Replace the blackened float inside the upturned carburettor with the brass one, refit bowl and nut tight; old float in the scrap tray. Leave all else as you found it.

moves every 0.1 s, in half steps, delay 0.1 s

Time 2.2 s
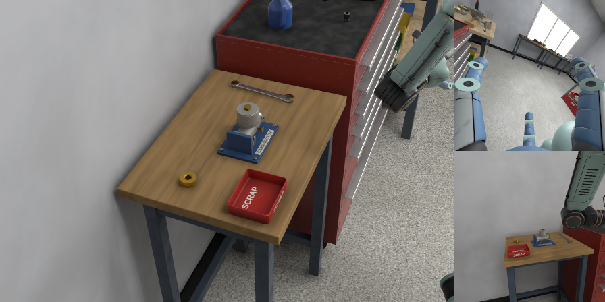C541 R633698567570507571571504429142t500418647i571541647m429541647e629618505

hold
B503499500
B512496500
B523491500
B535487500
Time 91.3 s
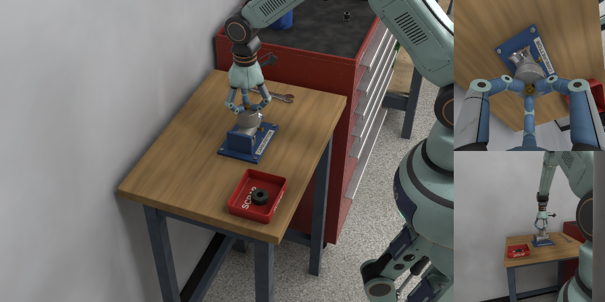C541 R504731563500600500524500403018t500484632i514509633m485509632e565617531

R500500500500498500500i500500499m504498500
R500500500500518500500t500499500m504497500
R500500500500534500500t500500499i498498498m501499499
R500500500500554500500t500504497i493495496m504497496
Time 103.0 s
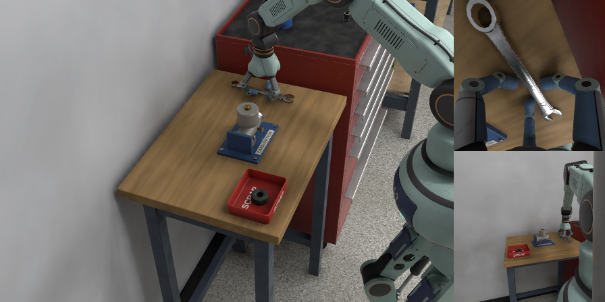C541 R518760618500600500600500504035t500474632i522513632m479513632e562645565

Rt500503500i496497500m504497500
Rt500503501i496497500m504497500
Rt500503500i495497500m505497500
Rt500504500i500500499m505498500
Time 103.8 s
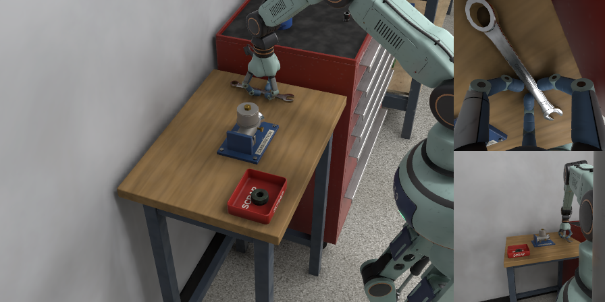C541 R518760618500600500600500504021t500483633i520511633m487507633e562645565

Rt500504500m505498500
Rt500504500i499500500m506497499
Rt500504500m506497499
Rt500504500m506497499
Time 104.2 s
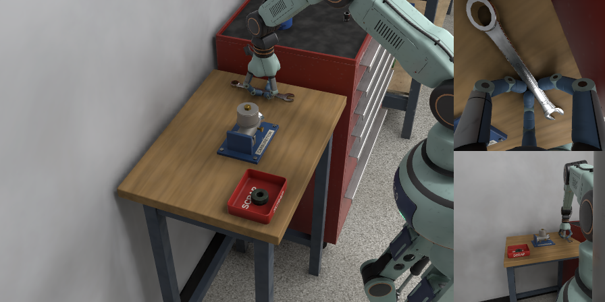C541 R518760618500600500600500504015t500487633i521512633m491504634e562645565

Rt500504500m501501499
Rt500505500
Rt500505500i498499499
Rt500503499m502500499
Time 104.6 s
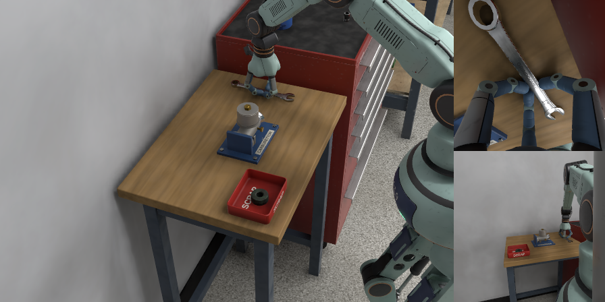C541 R518760618500600500600500504013t500492633i522513634m492504633e562645565

Rt500501498i495497497m505498497
Rt500503496i492495495m507496495
Rt500504496i490494495m508495494
Rt500503498i494496497m505497497
hold
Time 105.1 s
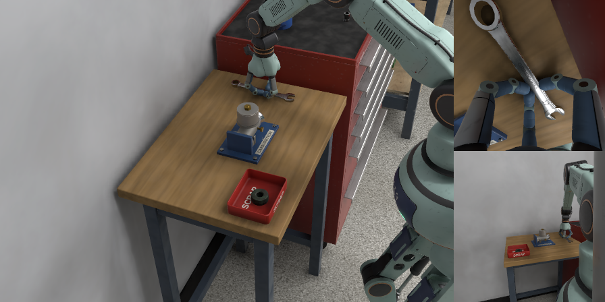C541 R518760618500600500600500504011t500492632i521513632m493503632e562645565

hold
R500480500
R500456500
R500446500
R500452500
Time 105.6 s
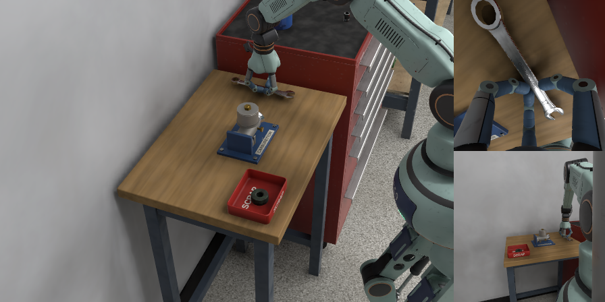C541 R518754618500600500600500504011t500492633i521512633m493503633e564640563

R498470501
R498488501
hold
hold
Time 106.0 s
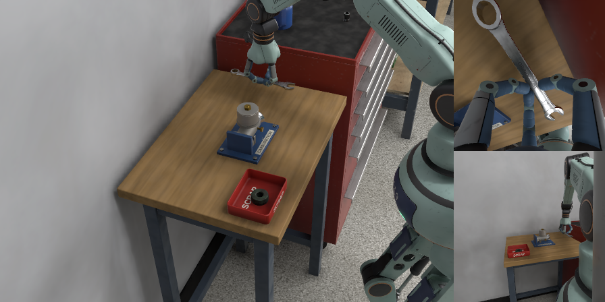C541 R518749618500600500600500504011t500492633i521512633m493503633e565638562

R500486491500490500500
R498472481500478500500
R495464469500470500500
R495466459500466500500
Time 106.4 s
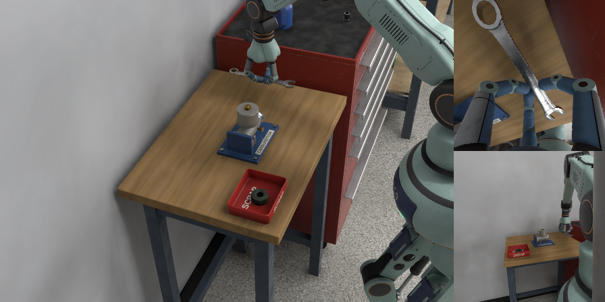C541 R517745615500600500599500515011t500492633i521512633m493503633e565634559

R495466454500464500500
R494466452500464500500
R494466450498466501500
R496466450498464501500
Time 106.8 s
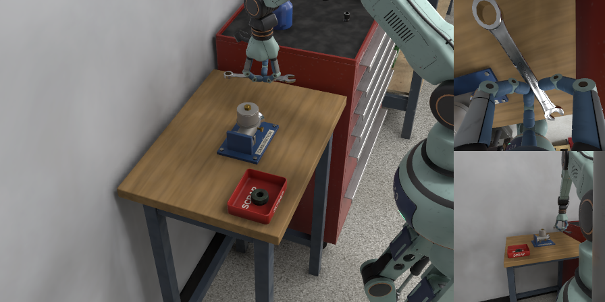C541 R516737605499600500591500541011t500492633i521512633m493503633e567626552

R496468450500464500500
R494468450500464500500
R493470449498464501500
R496472450498466501500
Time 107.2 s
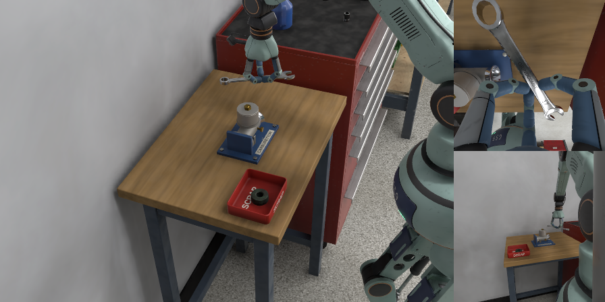C541 R515731594499600500577501564011t500492633i521512633m493503633e569620544

R495476448500464500500
R495480448500464500500
R493484444498464501500
R493488444498466501500
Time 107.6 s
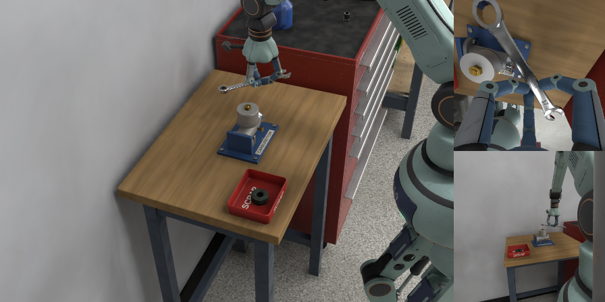C541 R513726582499600500557501582011t500492633i521512633m493503633e571615537

R493492444500464500500
R494494441500464500500
R494496441498464501500
R492498442498464501500
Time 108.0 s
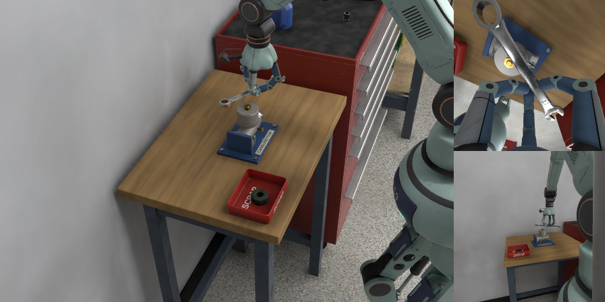C541 R512724569498600499533501594011t500492633i521512633m493503633e573612531

R492500442500466500500
R494498441500466500500
R493500440498464501500
R494500441499464503500
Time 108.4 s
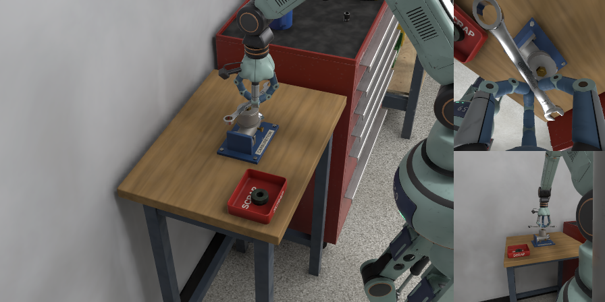C541 R510724557499600499507501600011t500492633i521512633m493503633e573610525

R494500441499464503500
R495500443500466500500
R494500441500464500500
R494502446499464503500
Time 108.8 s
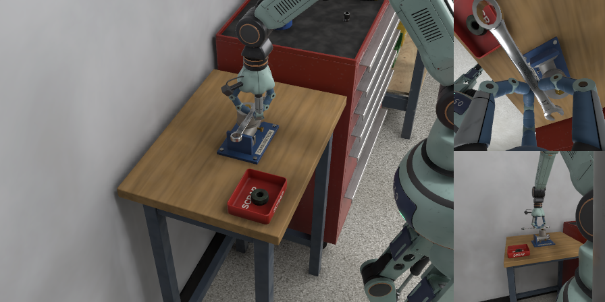C541 R509725544498600499479501598011t500492633i521512633m493503633e574608520

R495512459498468501500
R496520471500472500500
R496526491500482500500
R498528505
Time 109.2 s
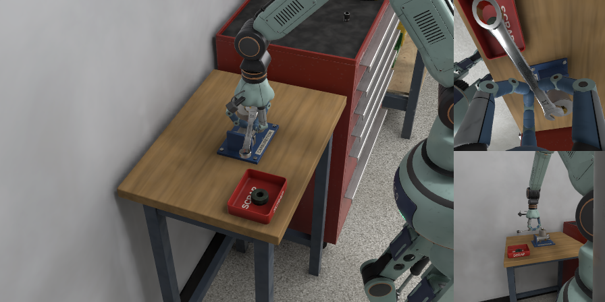C541 R508728535498600498457501590011t500492633i521512633m493503633e572609518

R498520510
hold
R500498500
hold
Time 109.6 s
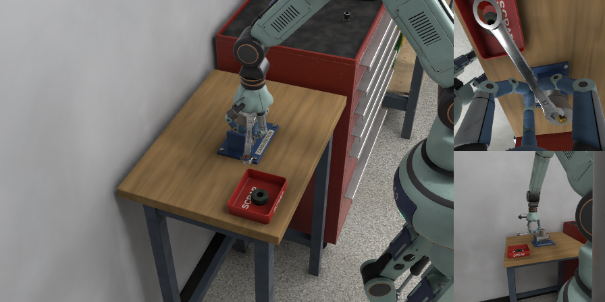C541 R507731537498600498457501590011t500492633i521512633m493503633e570611519

hold
hold
R501500506501496502500
R500500511503494503500
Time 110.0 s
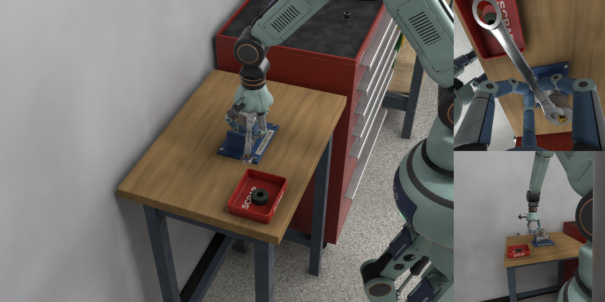C541 R508731537498600498456501590011t500492633i521512633m493503633e570611519

R499500513
R497498514
R496498515
R496500517
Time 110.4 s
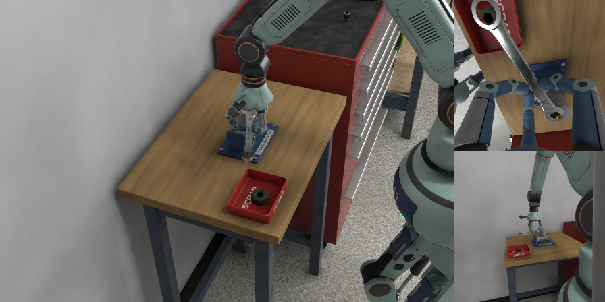C541 R507731540497600499454499589011t500492633i521512633m493503633e570611520

R496500517
R497500514
R499500507
hold
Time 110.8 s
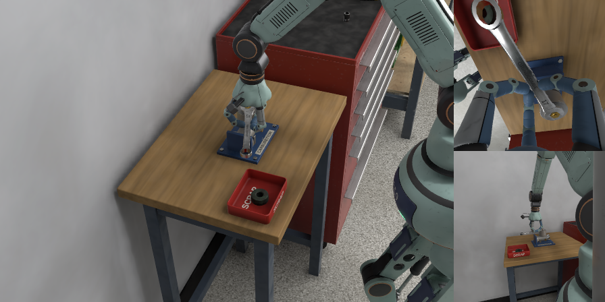C541 R506731543497600499454499589011t500492633i521512633m493503633e570611521

hold
R496498502500506500500
R489498500500514500500
R485500500501520502500
R483500501501524502500
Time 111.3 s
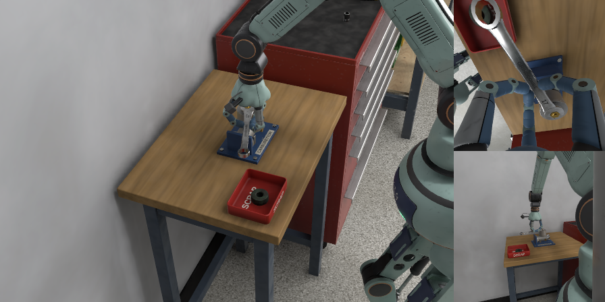C541 R505731543497600500460499592011t500491633i521512633m493503633e569612521

R481498502500526500500
R479498502500528500500
R480500504500528500500
R483500505500526500500
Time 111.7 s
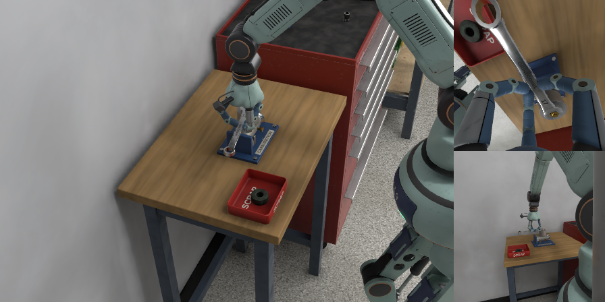C541 R501731543497600501479499598011t500491633i521512633m493503633e566614521

R483498505500526500500
R483498505500526500500
R482500508500526500500
R482500508500526500500
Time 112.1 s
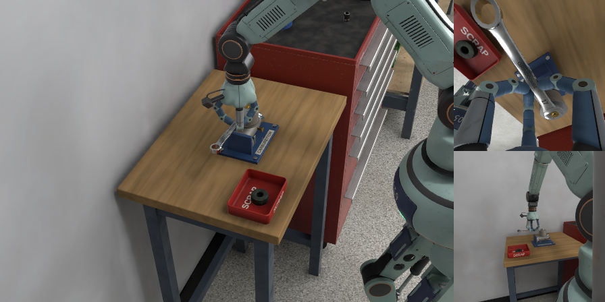C541 R497731544497600501499499600011t500491633i521512633m493503633e564616522

R482500510501526502500
R482498510501526502500
R483498512500526500500
R483498512500528500500
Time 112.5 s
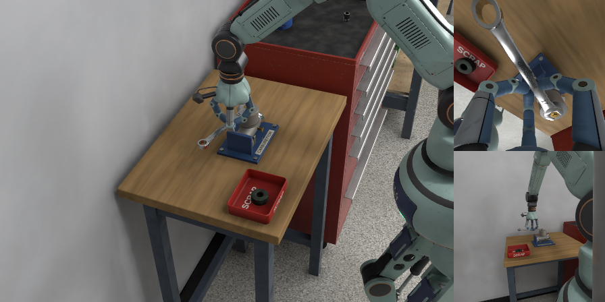C541 R494731546497600502519499598011t500491633i521512633m493503633e562618523

R486500513500526500500
R484500513500526500500
R485500515500528500500
R485498515501526502500
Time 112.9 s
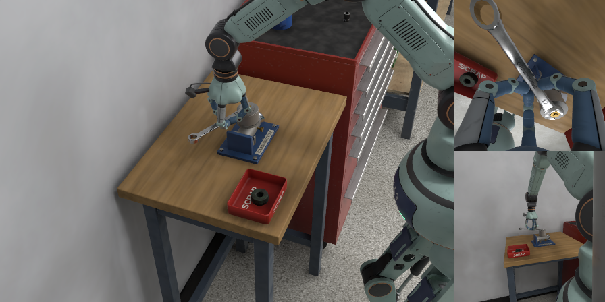C541 R490731548498600502538499593011t500491633i521512633m493503633e559620524

R487498515501526502500
R486498517500526500500
R486500519500528500500
R486500519500526500500
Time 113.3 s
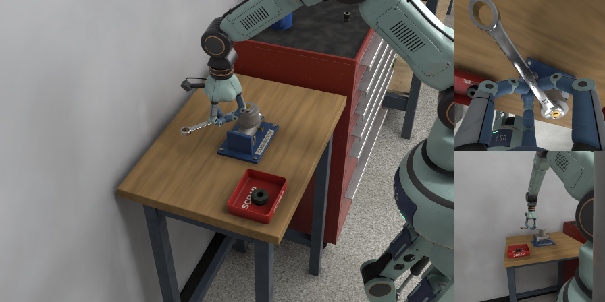C541 R488731551498600502555499583011t500491633i521511633m493503633e558623526

R490498517500520500500
R491498515501516502500
hold
hold
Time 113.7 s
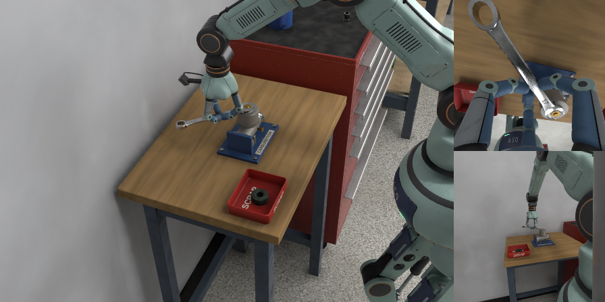C541 R486731553498600502567499575011t500491633i521511633m493503633e557624526

hold
R501498502498494501500
R503498497498488501500
R504498494498486501500
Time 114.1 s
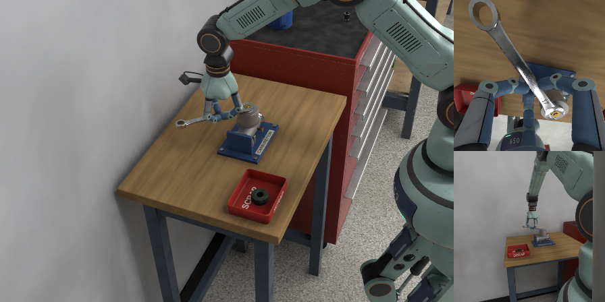C541 R487731553498600502565500576011t500491633i521511633m493503633e557623526

R502498490498486501500
R494498485
R484498483
R479500483
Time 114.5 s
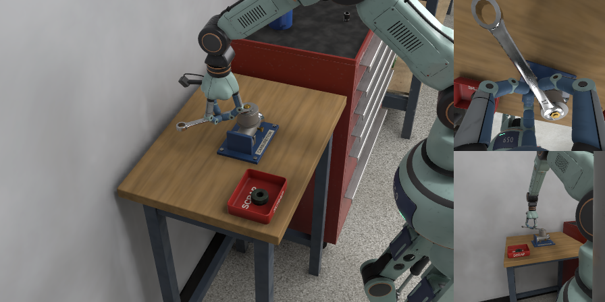C541 R486731551497600501559501581011t500491633i521512633m493503633e557623525

R482500484
R489498490
hold
hold
